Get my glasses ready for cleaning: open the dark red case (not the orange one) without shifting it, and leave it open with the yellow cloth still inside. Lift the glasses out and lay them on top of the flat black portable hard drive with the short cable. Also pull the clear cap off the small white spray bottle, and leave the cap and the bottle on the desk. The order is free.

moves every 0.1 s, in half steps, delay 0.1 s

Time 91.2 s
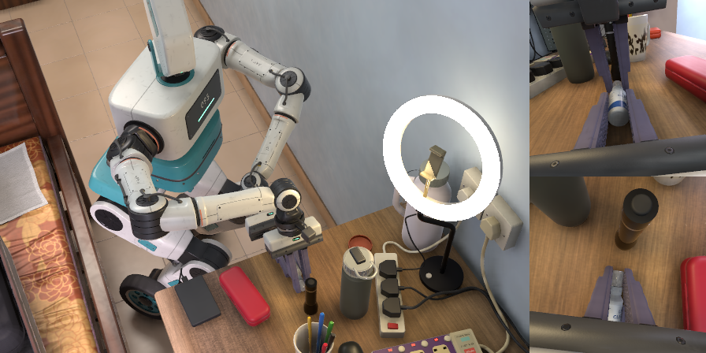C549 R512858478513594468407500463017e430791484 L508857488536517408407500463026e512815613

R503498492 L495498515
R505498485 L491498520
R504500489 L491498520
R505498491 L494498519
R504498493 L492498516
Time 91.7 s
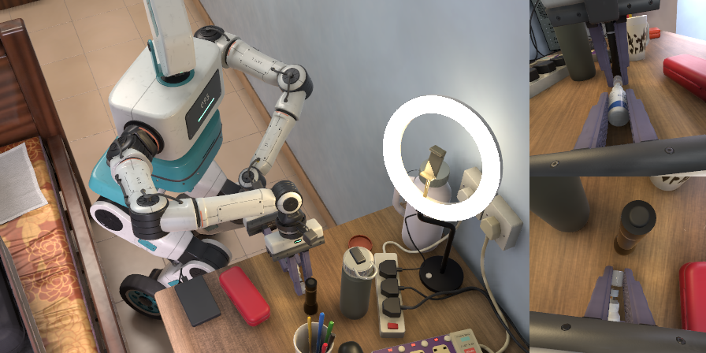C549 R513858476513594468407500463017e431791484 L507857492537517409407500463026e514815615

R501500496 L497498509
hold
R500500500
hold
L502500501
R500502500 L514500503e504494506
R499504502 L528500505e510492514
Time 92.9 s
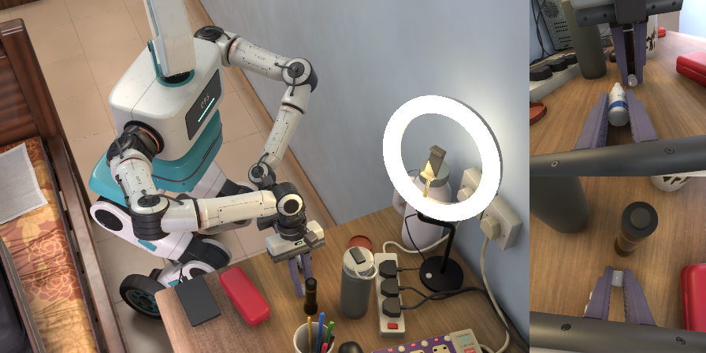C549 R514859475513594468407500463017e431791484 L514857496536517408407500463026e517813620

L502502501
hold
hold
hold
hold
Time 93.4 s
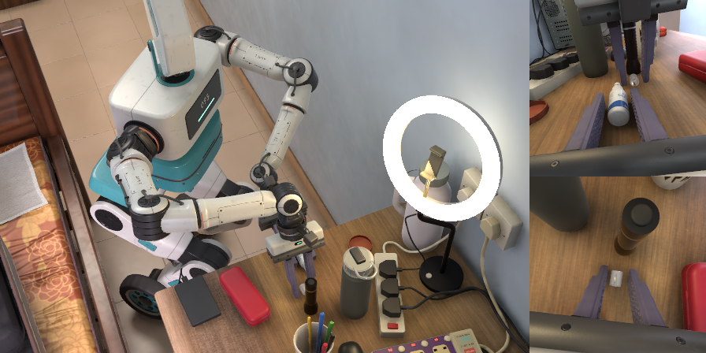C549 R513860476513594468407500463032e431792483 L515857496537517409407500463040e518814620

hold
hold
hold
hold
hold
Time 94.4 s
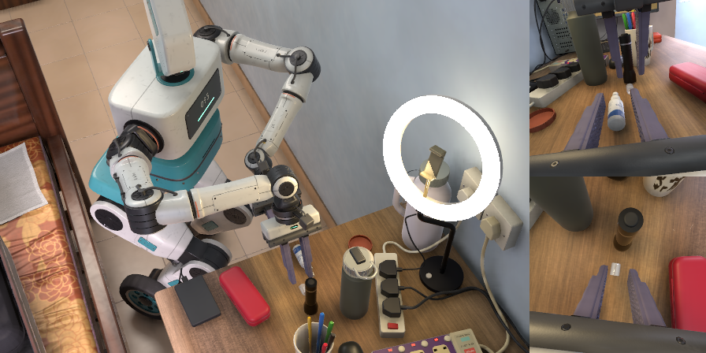C549 R511846479513594468407500462032e428787484 L508849502534517408406500466040e519806624

R422480482494488498523 L405494489500520500540e487498481
R412496472494488498500 L401500486500522500523e486500478
R412498472494488498517 L403500486500522500516e483502475
R412500474496486499500 L403500486500522500500e481500475
R419500477496488499500 L411498489500520500500e481504475
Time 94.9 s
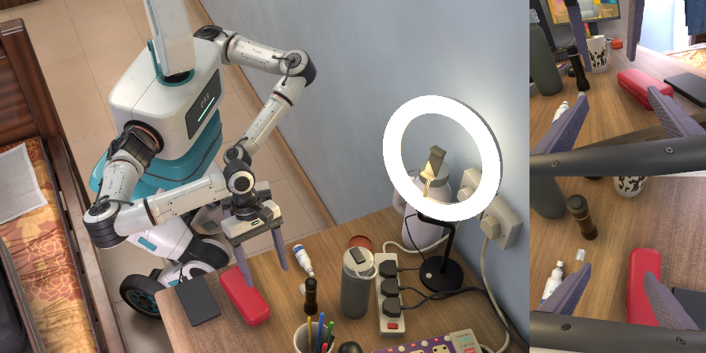C549 R489840474519592465412501453089e405792479 L482847499516518403401500484096e515805618

R450500485496494499500 L446498492500512500500e490504486
L482502498e496502494
L500502500
hold
hold
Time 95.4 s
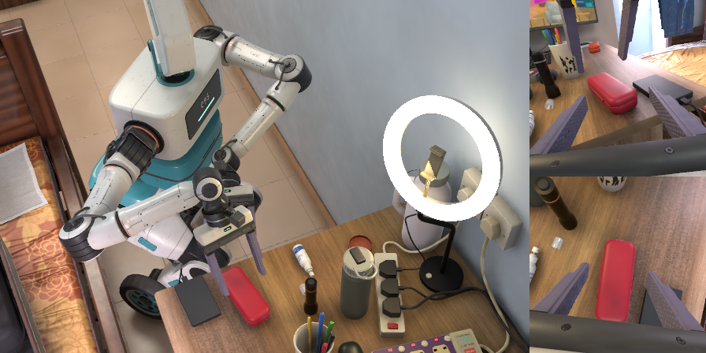C549 R478840471523590464415501448089e393800478 L470847497507518402400500493096e512806614

hold
hold
R503500499 L502500501
hold
hold
L500500500
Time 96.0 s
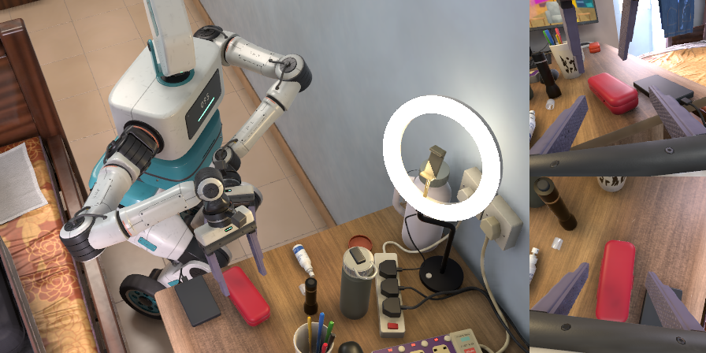C549 R478840471522591464415500448089e393800478 L470847497507518402400500493096e513806615

hold
R502514494500500500496 L503512486494500500500
R510538484 L503532465483500501500
R512552479500500500494 L502544450477500499497
R510546482 L503542448477500499500e479618488
R506528489 L500532462485500499500e480612502
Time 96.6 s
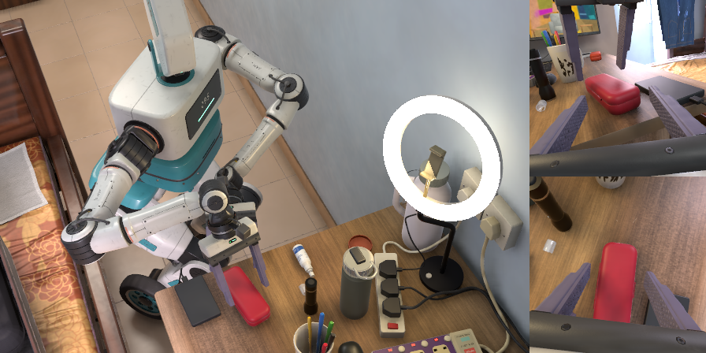C549 R480848467522591464414500448083e393802477 L471854489507505400400500493096e511820611

R504512495 L501516485e490584516
L501504498498500499500e495566521
Le492562523
Le488560521
R500500500500500500497 L501500498500500500495e485556518
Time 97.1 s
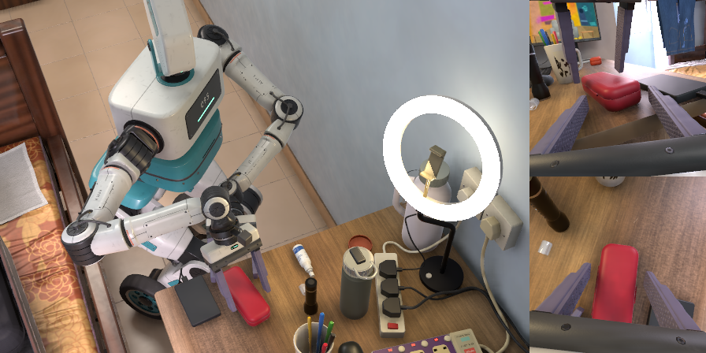C549 R481851466522591464415500448083e393803477 L471857486507500400400500493093e507843615

R501510496 L502502488e482536504
R504518493 L503506478
R504514495 L500504481
hold
hold
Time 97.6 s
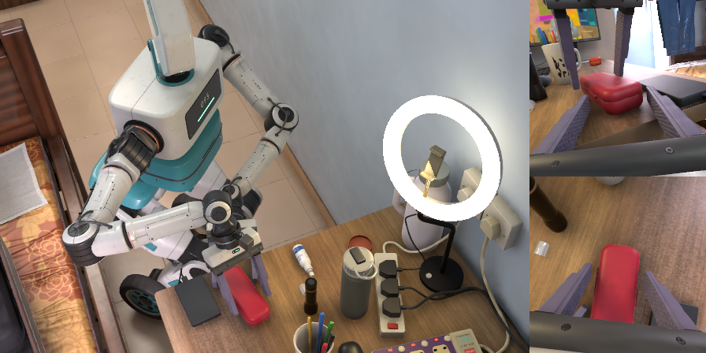C549 R482853465522591464414500448080e393803477 L471858482506500400400500494088e503851615

R500500500500500500460
R501500498500500500460
R501500498500500500460
R500500500500500500490
R500500500500500500490 L500504500500500500460
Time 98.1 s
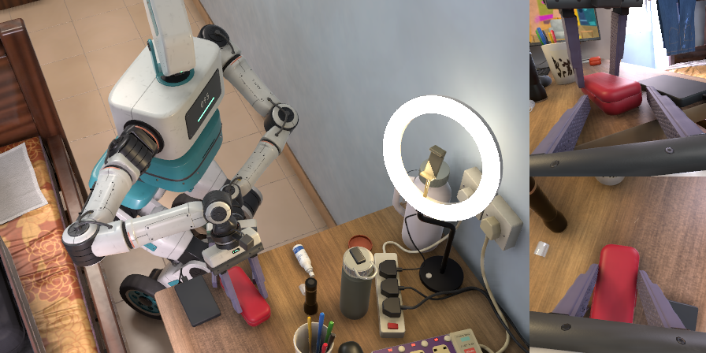C549 R482853465522590464414500448060e393803477 L471858482506500400400500494088e503851615

R500500500500500500490 L500504500500500500460
L500504500500500500460
hold
L500504500500500500460
R501502503501496503500 L498504499500500500490
R501502504 L498504499500502500490
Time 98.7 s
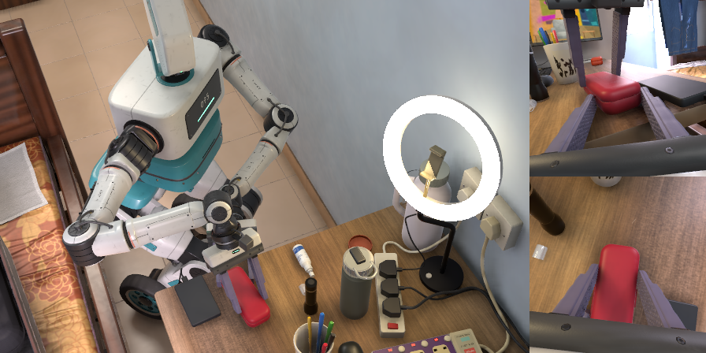C549 R482853465522590463413501450060e393803477 L472857482508500400400500492068e503852615

L496504499500504500490
L496504499500504500490
hold
hold
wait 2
R500500506498492506500
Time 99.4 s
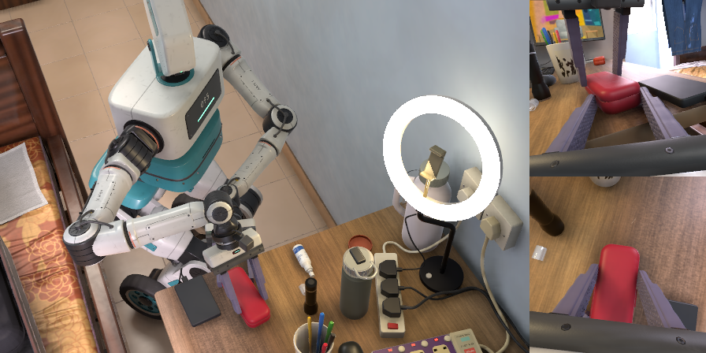C549 R482853465521590463413500451060e394803477 L472857482510500400400500490067e502852615

R502498507494492511500
R502496507492492518500
R502496507490492524500e543462504
R502494507486492529500
R503494505484494535500 L495508496
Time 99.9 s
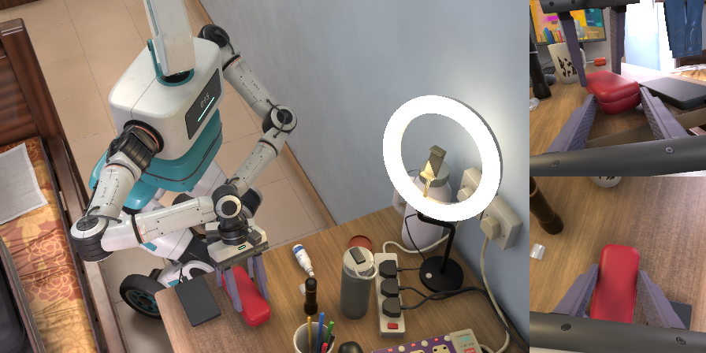C549 R482852465514590458414490451060e400798477 L472857483510499401401497490067e502853615

R503494505483494538500
R504492508481492536500
R506494508480492535500
R506494508481492536500
R508494509484494535500
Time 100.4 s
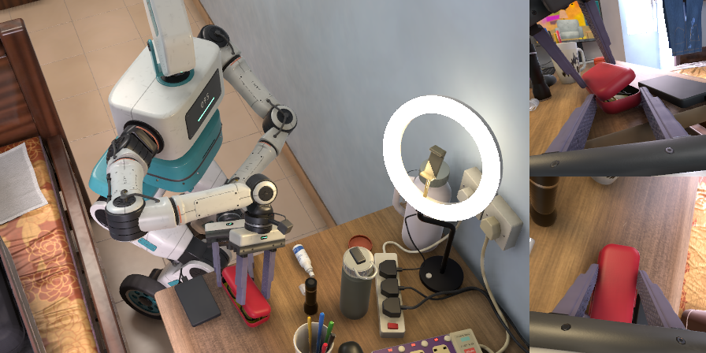C549 R483850466486580442423454456060e421788482 L472857483510500401401500490067e502852615

R508494509484496535500
R508496509482496534500
R508498509483496532500
R506500508491496520500 L497504497500506500490
hold
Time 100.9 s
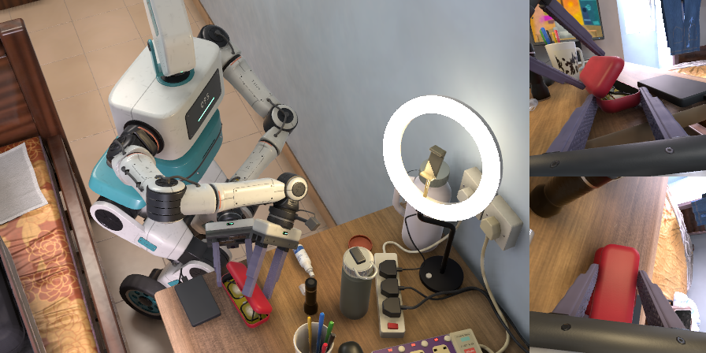C549 R485848467464560428443425467060e441786491 L471858483509500400400500491066e502852615

hold
hold
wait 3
L500500500500500500500
hold
hold
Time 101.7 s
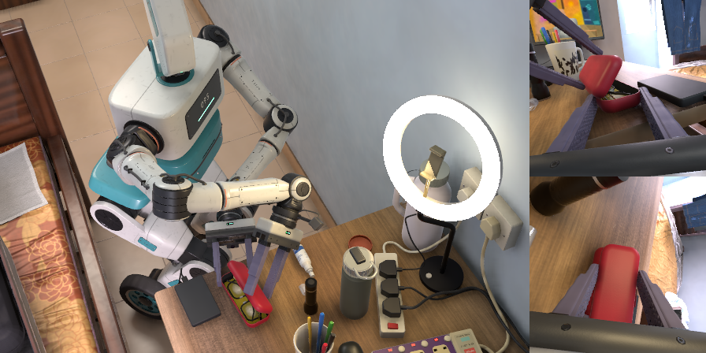C549 R485847467463558427445423467060e443786492 L471858483510501400400500490066e502852615

hold
L500500500500500500500
hold
hold
hold
L501500498500502500522
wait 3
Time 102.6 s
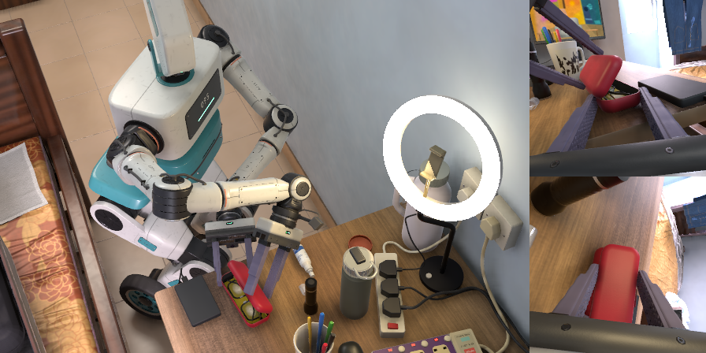C549 R485847467463558427445423467060e443786492 L472857483510501401401499490066e502852615

hold
hold
R500500500499500502500 L499500504
R502500501494500511500 L497502516499506497500
R505498504488502521500e543500529 L495502528
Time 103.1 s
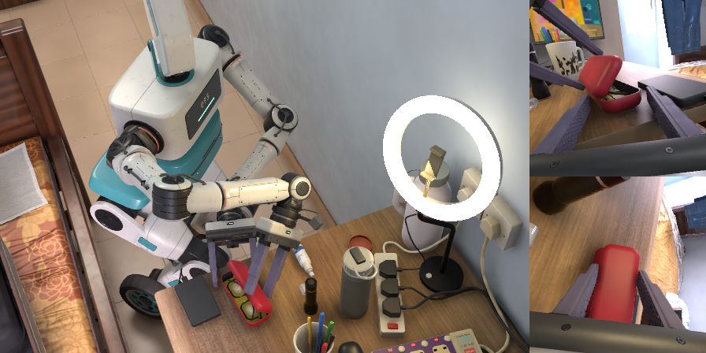C549 R485848468463558427445423467060e443786492 L472857483509501400400499491088e503852615

R507498504485500525500e552494541 L497502535
R505498504488500521516e542492538 L496500537
R504498501494500511500 L498500537
R502500501500500500518 L496496537
R501498503509500486500 L498484537
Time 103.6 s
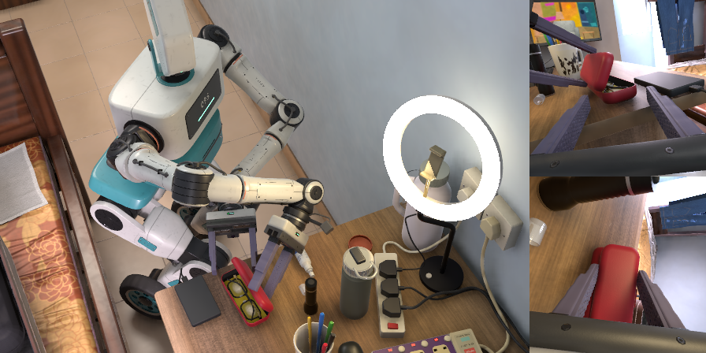C549 R487847468454543422460412476060e453785500 L471858492507500400400500493088e508853622

R505494504517498474509 L498472537
R505494504519500468500 L498466537e525480519
R507494504519500468500 L497470535e522480516
R508496503519500468500 L497486520e513490511
R504498501519500468504
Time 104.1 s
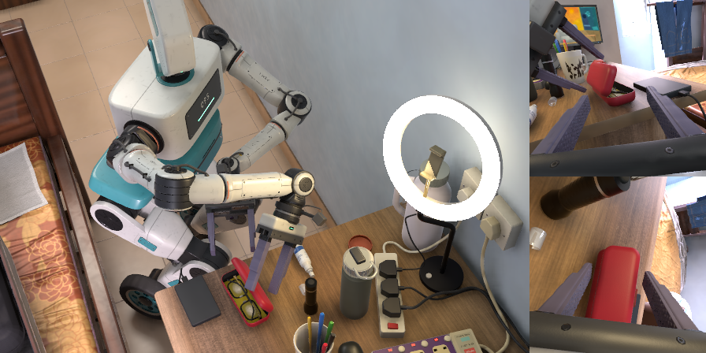C549 R488846469466562429442427464079e443781494 L470851503507500400400500493088e513850628

R504500501519500470500 L503500499
R503498503519500470500
R503498503519500470500
R505496504519500470500
R507494504519500468500
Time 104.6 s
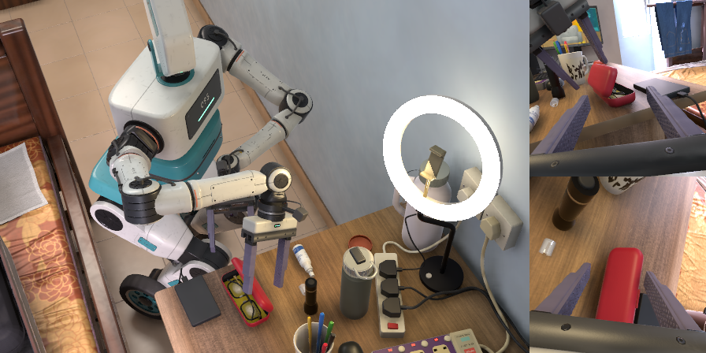C549 R489845470487581443424455453083e426782486 L470850503507500400400500493088e514849628

R509492505519500468500
R513492506518500472500
R516492510517500474500
R518492510513500479500e474506495
R520492511509500486500
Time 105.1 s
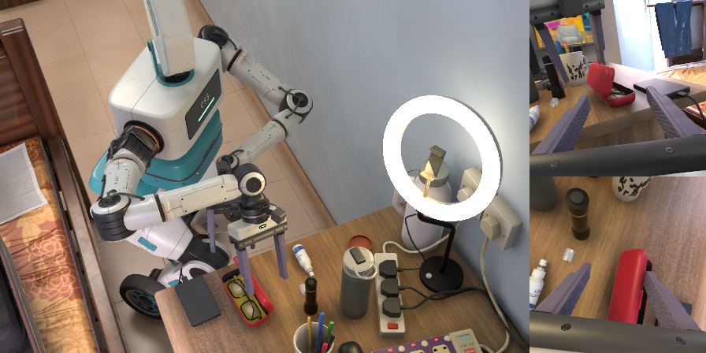C549 R492843472512590458416487448083e411788481 L470850503507500400400500493088e514849628

R521492513506500487500
R517490512508500488500
R503472505
R484456503503500499500
R452466511503500503500
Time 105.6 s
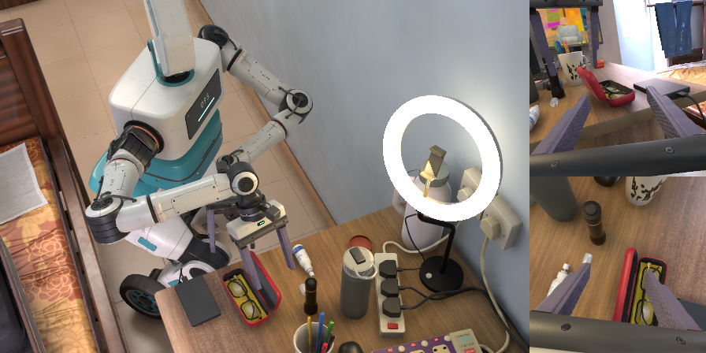C549 R496839474522591464415500448083e408788480 L470850503507500400400500493088e514849628

R424486519507500504460
R412498523511500506460
R418502523510500508460
R451502515
hold
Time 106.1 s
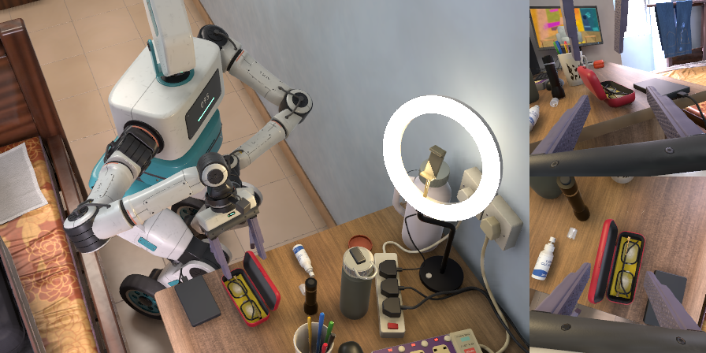C549 R477834479519594471415501447083e395794479 L470850503507500400400500493088e514849628

R498500499499502502460
R500500500500502500471
hold
hold
hold
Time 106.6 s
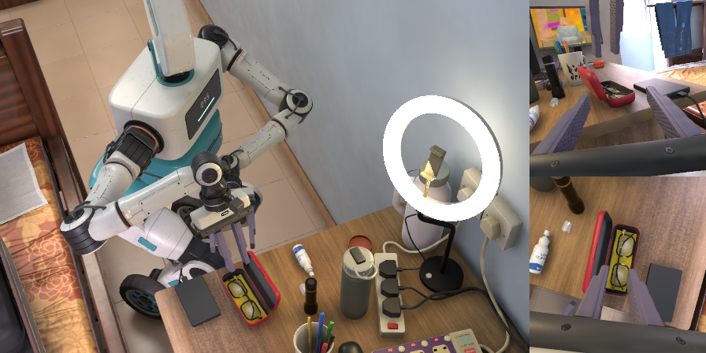C549 R475834480518594471414501448018e394795479 L470850503507500400400500493088e514849628

hold
hold
L498500499
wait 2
R501506498
R505534485500504500500
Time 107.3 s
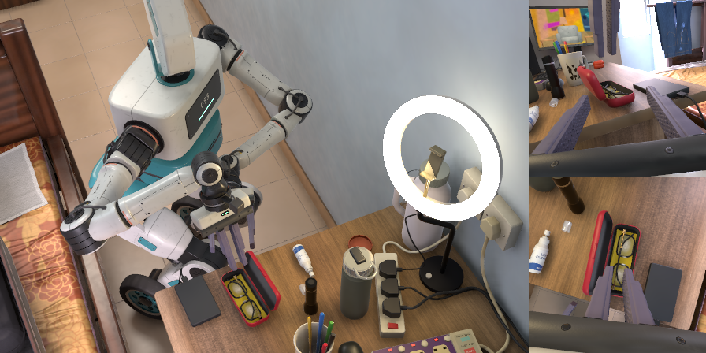C549 R475834480518594471414500448016e395795479 L470850503507500400400500493088e514849628

R512564470500510500500e501516496
R513574468500510500500e503516497
R511564474500508500500e501514496
R508548482
R506536487
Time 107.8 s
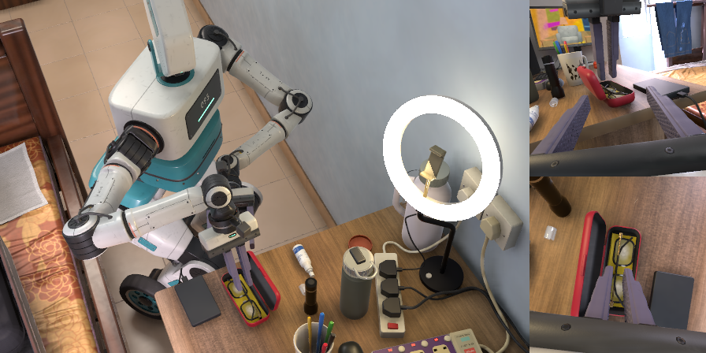C549 R478849473516594470411500454016e395799478 L470850503507500400400500493088e514849628

R506530489
R505526491
R502516494
hold
hold
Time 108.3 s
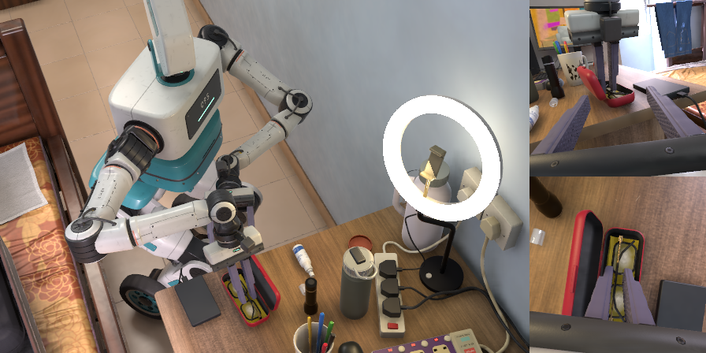C549 R479857471516594470411500454016e395801477 L470850503507500400400500493088e514849628

R499498502500500500495
hold
R500500500
hold
hold
R500500500500500500497
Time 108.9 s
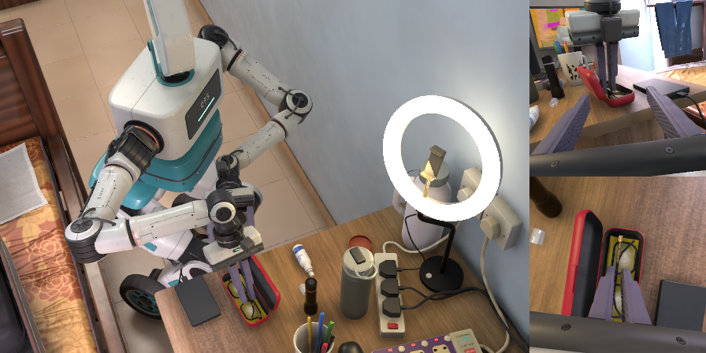C549 R479857471516594470411500454011e395801477 L470850503507500400400500493088e514849628

hold
R500500500500500500497
hold
hold
hold
hold
R500500500500500500505
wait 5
R498478499
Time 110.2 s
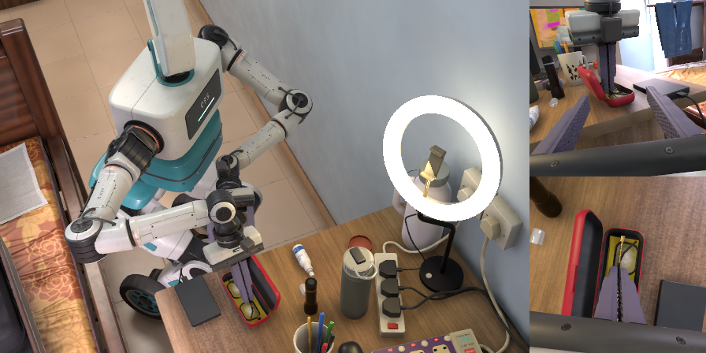C549 R479857471516594470411500454003e395801477 L470850503507500400400500493088e514849628

R496454501
R480444502500502500500
R458448500
R430470501500502500500
R410496503500504500500
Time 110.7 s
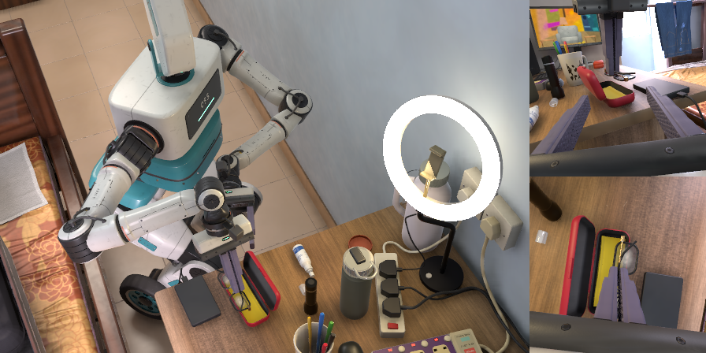C549 R472845471516594469411501455003e392801478 L470850503507500400400500493088e514849628

R402506503
R406506502501504503500
R442506502
R481504500
hold
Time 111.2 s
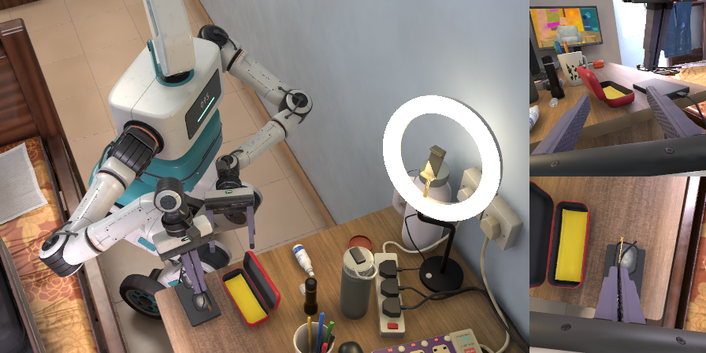C549 R452846472515594469409501458003e376819481 L470850503507500400400500493088e514849628

hold
R500524500500500500490
R499546502
R500542500
R500526500500500500519
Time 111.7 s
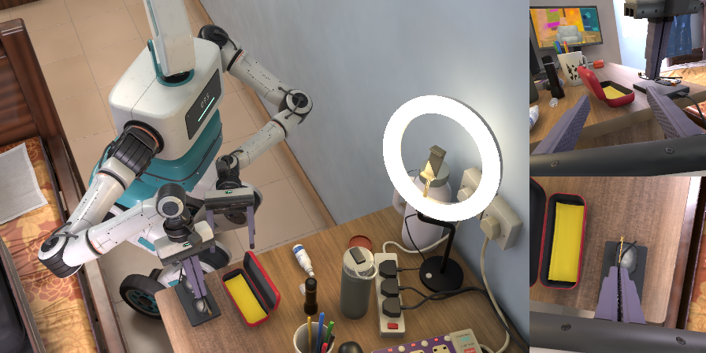C549 R451853472514594469409500458003e374821482 L470850503507500400400500493088e514849628

R500514500
R500504500
hold
hold
hold
